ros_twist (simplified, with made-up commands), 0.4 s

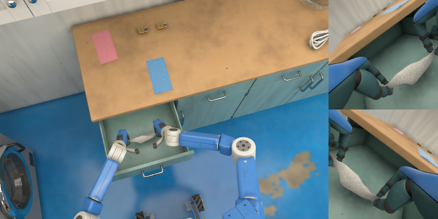R 634 -33 750, -2 18 -98, 100 7 -1, 1, tips 15 28 124, 18 44 123, 7 44 68. L 633 122 749, -2 -18 -98, -100 7 0, 1, tips 16 -33 126, 18 -53 126, 6 -45 63. Base. Camera 196 52 2302, 33 -10 -94, -28 -96 0

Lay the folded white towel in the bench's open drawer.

right_twist: {linear: {x: -0.030, y: 0.001, z: -0.079}, angular: {x: 0.00, y: 0.00, z: 0.00}}
right_gripper: {position: 0.000}
right_thumb: {thumb_x: 0.000, thumb_y: 0.000, thumb_z: 0.000}
right_index: {index_x: 0.000, index_y: 0.000, index_z: 0.000}
right_middle: {middle_x: 0.000, middle_y: 0.000, middle_z: 0.000}
left_twist: {linear: {x: -0.028, y: 0.000, z: -0.078}, angular: {x: 0.00, y: 0.00, z: 0.00}}
left_gripper: {position: 0.000}
left_thumb: {thumb_x: 0.000, thumb_y: 0.000, thumb_z: 0.000}
left_index: {index_x: 0.000, index_y: 0.000, index_z: 0.000}
left_middle: {middle_x: 0.000, middle_y: 0.000, middle_z: 0.000}
cmd_vel: {linear: {x: 0.000, y: 0.000}, angular: {z: 0.000}}
